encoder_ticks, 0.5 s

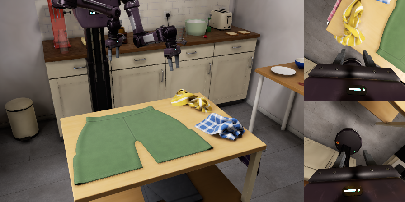R joints 98 -1 -108 113 -72 4 169, 276 43 1045, -4 -5 -100, 56 -83 1, 57. L joints 19 7 9 93 -3 -101 22, 565 338 1035, 19 10 -98, 49 -87 1, 55. Torso joints 890. Base. Camera 1896 -356 1597, -82 34 -47, 38 93 0
3165,2034,818,3339,1233,2089,3974,57,2269,2122,2155,3109,2012,895,2295,55,890,0,0,2048

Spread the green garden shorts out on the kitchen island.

3166,2009,822,3322,1235,2108,3966,54,2314,2122,2184,3070,1933,879,2357,55,889,0,0,2048
